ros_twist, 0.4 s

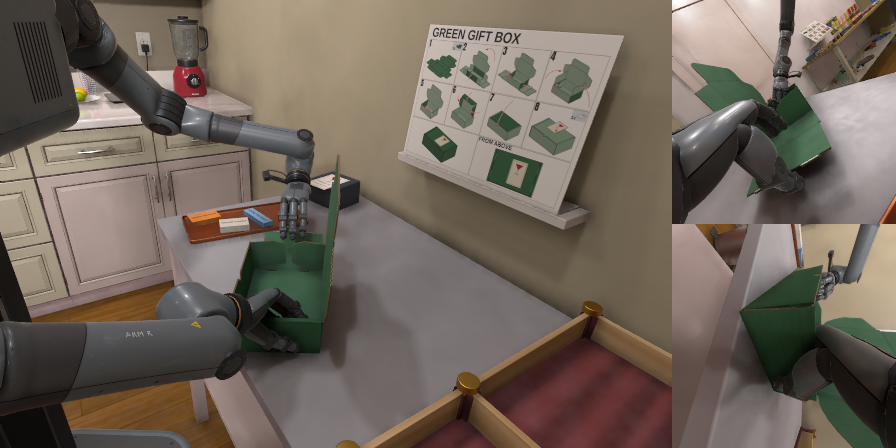R 506 -47 28, 69 7 -72, -2 100 8, 4, tips 16 34 123, 24 54 125, 6 54 124, -13 54 122. L 467 307 46, 2 -46 -89, -4 89 -46, 75, tips 17 -1 124, 28 -92 125, 6 -93 125, -17 -93 121. Base. Camera 559 -601 529, 2 89 -45, 100 0 4

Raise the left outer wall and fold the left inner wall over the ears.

right_twist: {linear: {x: -0.002, y: 0.009, z: -0.002}, angular: {x: -0.25, y: 0.01, z: 0.00}}
right_gripper: {position: 0.000}
right_thumb: {thumb_x: 0.000, thumb_y: 0.000, thumb_z: 0.000}
right_index: {index_x: 0.000, index_y: -0.002, index_z: -0.002}
right_middle: {middle_x: 0.000, middle_y: 0.000, middle_z: 0.000}
right_ring: {ring_x: 0.000, ring_y: -0.001, ring_z: -0.003}
left_twist: {linear: {x: -0.001, y: -0.071, z: -0.011}, angular: {x: 0.26, y: -0.01, z: -0.05}}
left_gripper: {position: 0.065}
left_thumb: {thumb_x: 0.000, thumb_y: 0.000, thumb_z: 0.000}
left_index: {index_x: 0.000, index_y: 0.000, index_z: 0.000}
left_middle: {middle_x: 0.000, middle_y: 0.000, middle_z: 0.000}
left_ring: {ring_x: 0.000, ring_y: 0.000, ring_z: 0.000}
cmd_vel: {linear: {x: 0.000, y: 0.000}, angular: {z: 0.000}}
